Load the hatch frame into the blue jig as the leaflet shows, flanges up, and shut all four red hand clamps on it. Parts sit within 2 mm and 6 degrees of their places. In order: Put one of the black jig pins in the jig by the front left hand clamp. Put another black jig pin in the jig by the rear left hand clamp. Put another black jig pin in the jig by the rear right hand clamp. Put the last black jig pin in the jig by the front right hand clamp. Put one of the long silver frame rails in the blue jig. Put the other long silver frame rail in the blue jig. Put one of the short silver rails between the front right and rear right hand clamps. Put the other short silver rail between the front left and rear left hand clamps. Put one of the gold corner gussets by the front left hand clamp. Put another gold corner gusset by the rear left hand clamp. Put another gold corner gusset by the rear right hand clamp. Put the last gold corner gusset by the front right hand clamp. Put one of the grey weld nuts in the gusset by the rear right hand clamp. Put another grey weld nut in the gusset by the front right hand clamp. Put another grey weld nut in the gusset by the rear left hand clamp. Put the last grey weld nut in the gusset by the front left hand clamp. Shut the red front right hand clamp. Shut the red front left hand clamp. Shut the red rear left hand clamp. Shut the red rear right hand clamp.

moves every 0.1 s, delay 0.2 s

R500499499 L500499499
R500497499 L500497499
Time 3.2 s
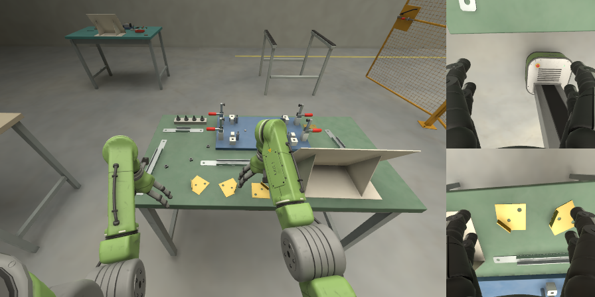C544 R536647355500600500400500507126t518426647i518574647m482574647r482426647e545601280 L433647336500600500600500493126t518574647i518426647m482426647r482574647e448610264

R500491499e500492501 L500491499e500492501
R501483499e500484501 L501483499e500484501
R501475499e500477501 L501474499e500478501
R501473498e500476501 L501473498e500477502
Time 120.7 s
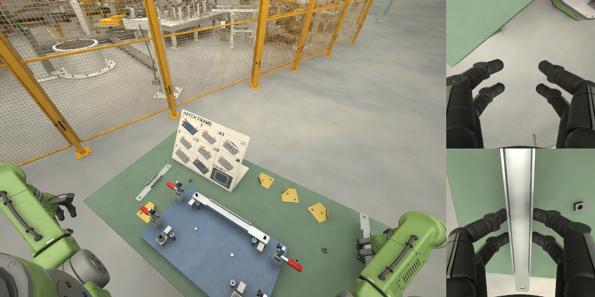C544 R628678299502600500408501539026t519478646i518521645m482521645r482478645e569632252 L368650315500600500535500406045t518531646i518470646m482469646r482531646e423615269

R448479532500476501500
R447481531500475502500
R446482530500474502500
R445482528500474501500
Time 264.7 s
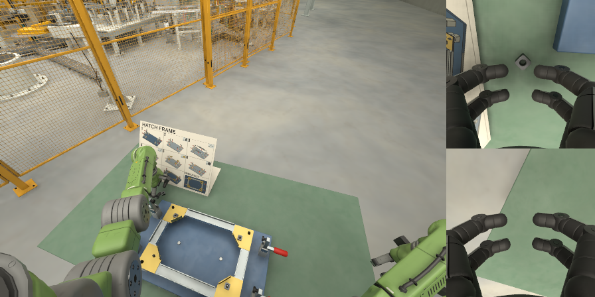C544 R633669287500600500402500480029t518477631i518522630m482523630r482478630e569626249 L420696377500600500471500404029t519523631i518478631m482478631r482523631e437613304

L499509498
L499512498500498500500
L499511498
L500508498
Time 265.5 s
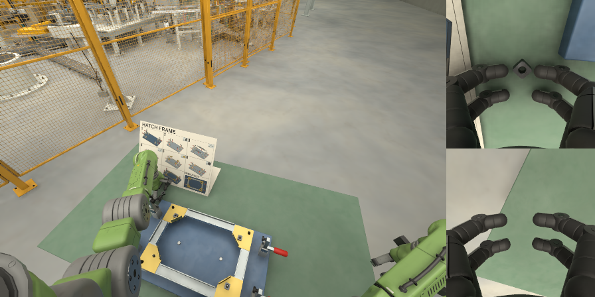C544 R633669287500600500402500480029t518477631i518522630m482523630r482478630e569626249 L420702377500600500473500404029t519523631i518478631m482478631r482523631e437614306

Lr500499500
Lt500498500i500503500m500503500r500497500
Lt500495500i500505500m500505500r500495500
Lr500495500
Li500505500m500505500r500495500
Lt500498500
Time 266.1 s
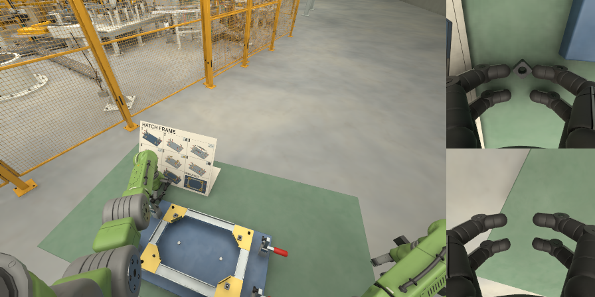C544 R633669287500600500402500480029t518477631i518522630m482523630r482478630e569626249 L420702377500600500473500404022t519519630i518481630m482481630r482519630e437614306

Lt500501499i500502499m500501499r500499499
L500499498i500502499m500501499r500499499
L500492498t500498499i500504499m500503499r500497499
L502481497
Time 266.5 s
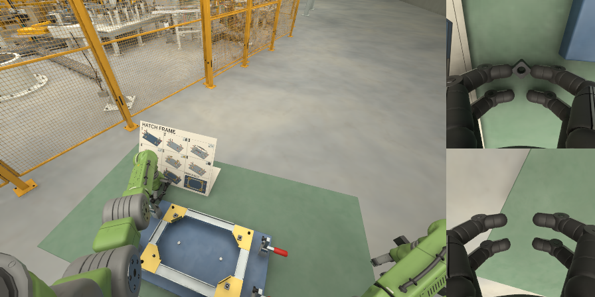C544 R633669287500600500402500480029t518477631i518522630m482523630r482478630e569626249 L420702377500600500473500404020t519519630i518483630m482485630r482516630e437614306

L509466495
L520457490e512502482
L534454486
L545459481499501500500
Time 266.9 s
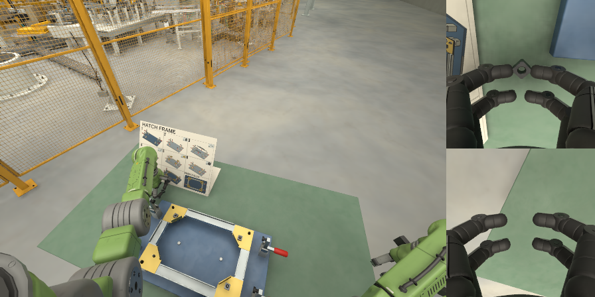C544 R633669287500600500402500480029t518477631i518522630m482523630r482478630e569626249 L423693375500600501473501404018t519518630i518484631m482487629r482513629e439614302

L551466475499509500500
L550472469499520500500
L542479462499531500500
L532485458498537499500
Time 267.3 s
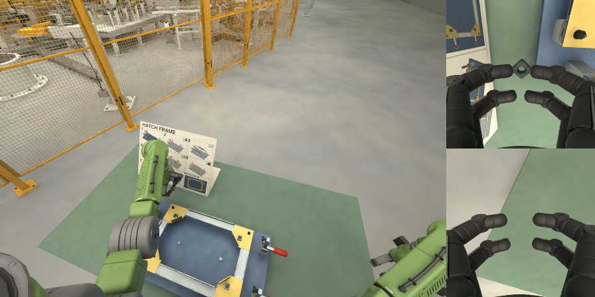C544 R633670287500600500402500480029t518477631i518522630m482523630r482478630e568626249 L440678367499600501465501406018t519518630i518484631m482488629r482513629e446616291

L518493456498537499500
L507500459498533499500
L496510468499526500500
L490516478499520500500
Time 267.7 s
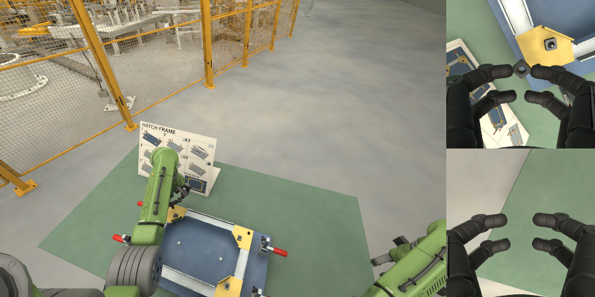C544 R632670287500600500402500480029t518477631i518522630m482523630r482478630e568626249 L451672353499600501429501429018t519518630i518483631m482488629r482513629e451619275

L490518488499513499500
L493513495499508499500
L496507498
hold
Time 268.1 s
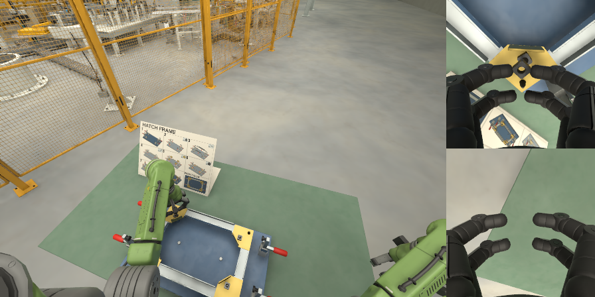C544 R633670288500600500402500480029t518477631i518522630m482523630r482478630e569626250 L449679343500600501411501454018t519518630i518483631m482488629r482513629e451623266

L500500498
hold
hold
hold
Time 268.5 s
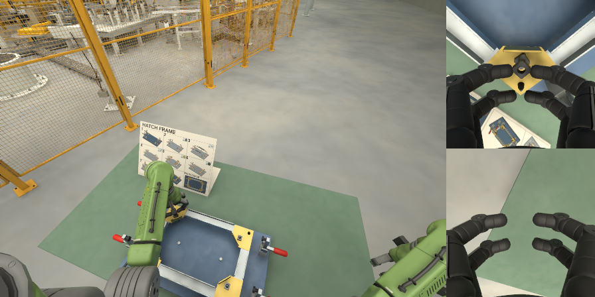C544 R633670287500600500402500480029t518477631i518522630m482523630r482478630e568626250 L448680343500600500410500456018t519518630i518483631m482488629r482513629e451624266

L499502500
L499503500500499500500i500504498
L499504500
L499504499
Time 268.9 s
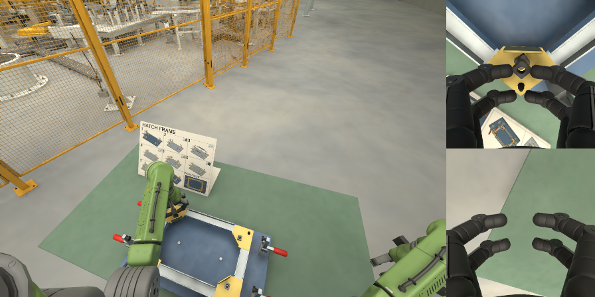C544 R633670287500600500402500480029t518477631i518522630m482523630r482478630e568626250 L448680343500600500410500456018t519518630i518484631m482488629r482513629e451624266

L499505499
L499505499
L499505499
L499505499
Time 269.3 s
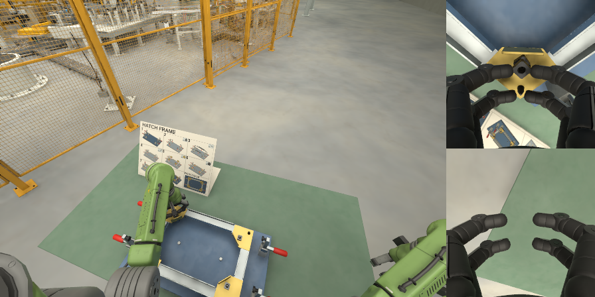C544 R633670287500600500402500480029t518477631i518522630m482523630r482478630e568626250 L448682343500600500411500455018t519518630i518484630m482488629r482513629e451625266

L500505499
L500505499
L500505499
hold
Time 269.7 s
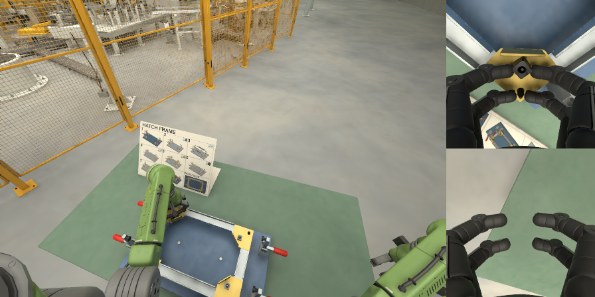C544 R633670287500600500402500480029t518477631i518522630m482523630r482478630e568626250 L448684343500600500411500455017t519518630i518484630m482488629r482513629e451626266

hold
hold
Lt500499500i500502500
Li500501500
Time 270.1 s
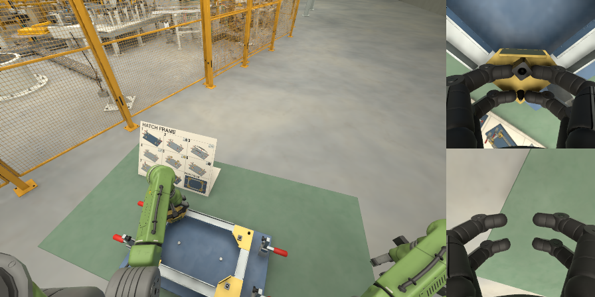C544 R633670287500600500402500480029t518477631i518522630m482523630r482478630e569626250 L448685343500600500411500455017t519518630i518485630m482488629r482513629e451626266

Lt500501500i500499500m500499500r500501500
Li500498500m500498500r500502500
Lt500502500i500498500m500497500r500503500
Lt500503500i500497500m500497500r500503500
Lt500505500i500495500m500493500r500506500
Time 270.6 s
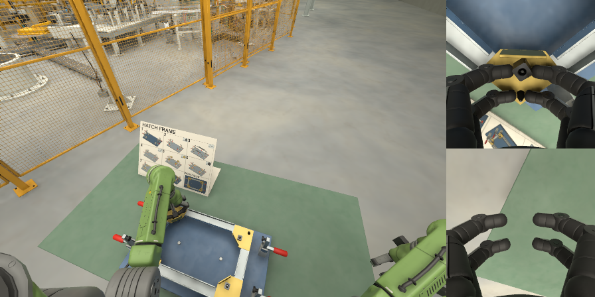C544 R633670287500600500402500480029t518477631i518522630m482523630r482478630e568626250 L448685343500600500411500455019t519519630i518484630m482487629r482514629e451626266

Lt500503500m500493501r500506501
L499500499t500501500r500505501
Lt500499500i500498500r500503501
Li500499501
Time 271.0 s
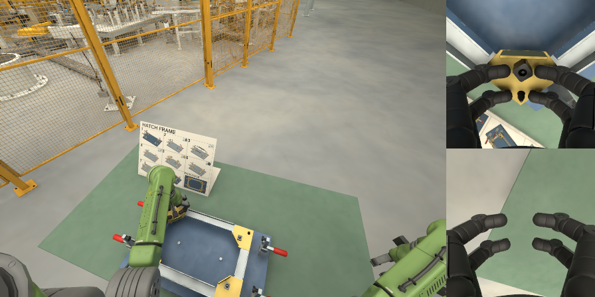C544 R633670287500600500402500480029t518477631i518522630m482523630r482478630e568626250 L448685343500600500411500455028t519523630i518480630m482481629r482519629e451626266

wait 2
L500499499500505500500i500499500
L501500499500510500500
L501500499500512500500
L501499499500511500500
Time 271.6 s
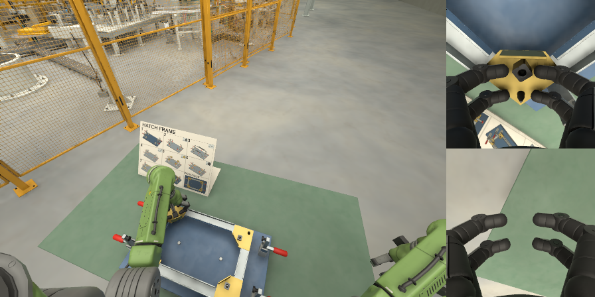C544 R633670287500600500402500480029t518477631i518522630m482523630r482478630e568626250 L448685343500600500410500457028t519523630i518478630m482478630r482522630e451626266

L501499499500507500500
hold
hold
hold
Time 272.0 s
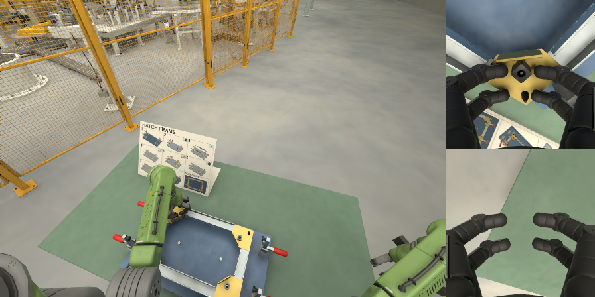C544 R633670287500600500402500480029t518477631i518522630m482523630r482478630e568626250 L449685343500600500405500470029t519523630i518477630m482478630r482522630e451626266

Lt500495500i500505500m500504500r500495500
hold
Lt500496500m500504500
Lt500500501i500504500m500504500r500501500
Lt500501499i500502499m500502499r500497499
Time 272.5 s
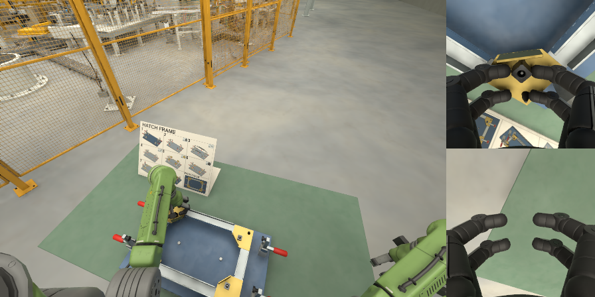C544 R633670287500600500402500480029t518477631i518522630m482523630r482478630e568626250 L449685343500600500404500471021t519518630i518481630m482481630r482519630e451627266

hold
L499500499500498500500t500498499i500502499m500502499r500495499
L498500499500494500500r500496499
L498500499500490500500m500501500
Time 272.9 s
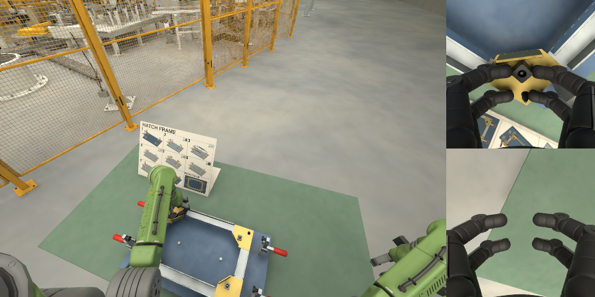C544 R633670287500600500402500480029t518477631i518522630m482523630r482478630e568626250 L449685343500600500404500471020t519519630i518483630m482484629r482518630e451626266

L498499499500489500500r500498499
L499499499501491500500t500498499i500503499m500501500
Lr500498499
L499500498r500498500
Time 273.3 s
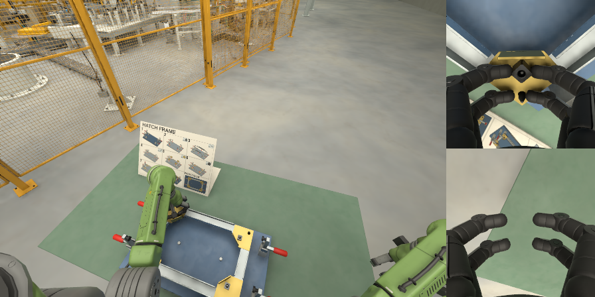C544 R633670287500600500402500480029t518477631i518522630m482523630r482478630e568626250 L448685343500600500409500458019t519518630i518483630m482485629r482515629e451626266

hold
hold
Lt500499500i500501500
Lt500500501i500501500r500501500
